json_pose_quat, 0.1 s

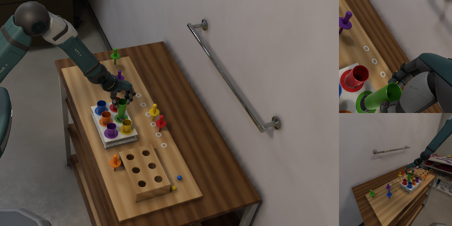R 539 269 956, 5 -7 -100, 82 57 0, 31, tips 15 23 124, 24 69 125, 7 69 125. Base. Camera 488 -1052 2302, 13 68 -72, 99 -7 10
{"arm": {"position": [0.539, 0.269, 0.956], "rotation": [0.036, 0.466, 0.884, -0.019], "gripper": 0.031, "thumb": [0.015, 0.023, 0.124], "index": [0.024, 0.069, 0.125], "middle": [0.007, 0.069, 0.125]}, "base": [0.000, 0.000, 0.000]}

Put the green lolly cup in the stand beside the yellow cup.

{"arm": {"position": [0.540, 0.270, 0.929], "rotation": [0.035, 0.465, 0.884, -0.019], "gripper": 0.016, "thumb": [0.016, 0.034, 0.122], "index": [0.023, 0.064, 0.124], "middle": [0.007, 0.064, 0.123]}}
